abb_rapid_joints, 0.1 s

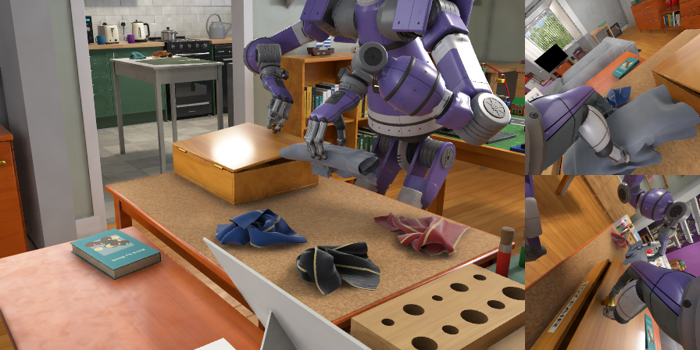R joints 50 66 -47 142 63 -55 -32, 337 -113 924, 35 0 -94, -1 100 0, 8, tips 15 30 124, 16 62 125, 7 44 63, -10 42 56. L joints 35 44 -13 132 32 -91 34, 443 231 938, 0 0 -100, -100 3 0, 60, tips 17 2 124, 21 -74 125, 4 -72 126, -13 -70 122. Torso joints 454. Base. Camera 1199 1093 1239, -54 -79 -30, -83 56 -1
T_ROB_R: MoveAbsJ [49.6,65.9,-47.2,142.0,62.6,-54.5,-32.2], vmax, fine, tool0;
T_ROB_R: g_MoveTo 7.9;
T_ROB_R: Set_thumb [15.3,30.1,124.2];
T_ROB_R: Set_index [16.2,62.0,125.5];
T_ROB_R: Set_middle [6.7,43.9,63.4];
T_ROB_R: Set_ring [-10.0,42.2,56.1];
T_ROB_L: MoveAbsJ [35.4,44.3,-13.0,131.9,32.3,-90.6,34.3], vmax, fine, tool0;
T_ROB_L: g_MoveTo 59.9;
T_ROB_L: Set_thumb [16.9,2.0,124.0];
T_ROB_L: Set_index [21.1,-73.5,125.2];
T_ROB_L: Set_middle [4.2,-72.1,125.7];
T_ROB_L: Set_ring [-12.7,-70.0,121.8];
Set_torso [453.5];
Set_base [0.0,0.0,0.0];

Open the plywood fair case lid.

T_ROB_R: MoveAbsJ [50.5,66.1,-46.7,142.6,63.8,-55.3,-31.9], vmax, fine, tool0;
T_ROB_R: g_MoveTo 0.0;
T_ROB_R: Set_thumb [18.2,57.8,113.5];
T_ROB_R: Set_index [20.3,34.8,113.4];
T_ROB_R: Set_middle [6.6,45.0,62.9];
T_ROB_R: Set_ring [-10.0,42.3,55.9];
T_ROB_L: MoveAbsJ [35.5,44.3,-13.0,131.9,32.5,-90.8,34.3], vmax, fine, tool0;
T_ROB_L: g_MoveTo 45.3;
T_ROB_L: Set_thumb [15.7,-21.5,123.9];
T_ROB_L: Set_index [20.9,-61.6,122.6];
T_ROB_L: Set_middle [4.5,-64.6,123.5];
T_ROB_L: Set_ring [-12.5,-66.5,120.9];
